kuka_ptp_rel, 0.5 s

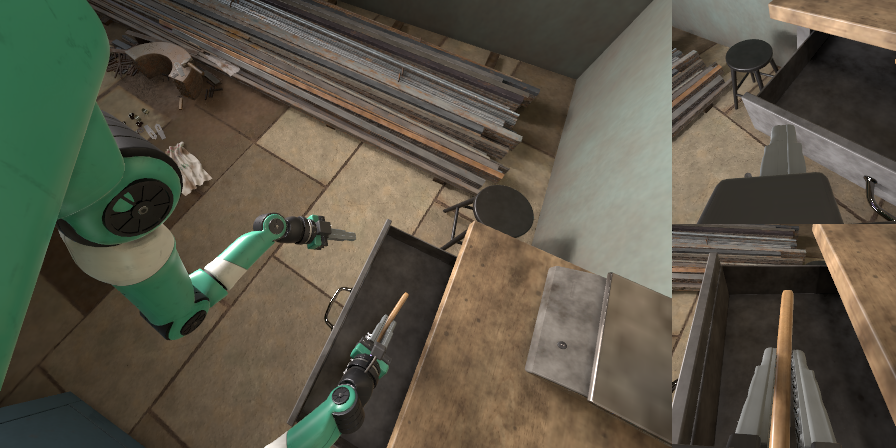R joints -28 -2 78 37 -29 133, 342 60 927, 53 61 -59, 75 -66 0, 13. L joints 50 -29 107 51 -49 -71, 263 294 958, 80 5 -60, 6 -100 0, 0. Torso joints 469. Base. Camera 204 56 1680, 3 36 -93, 100 -7 0

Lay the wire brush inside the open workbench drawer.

R: PTP_REL {A1 -0.04, A2 0.01, A3 0.02, A4 -0.08, A5 -0.01, A6 0.10}
R: GRIP(0.0)
L: PTP_REL {A1 0.01, A2 -0.05, A3 0.28, A4 -0.16, A5 -0.15, A6 0.23}
SET_torso({t1 -43.9})
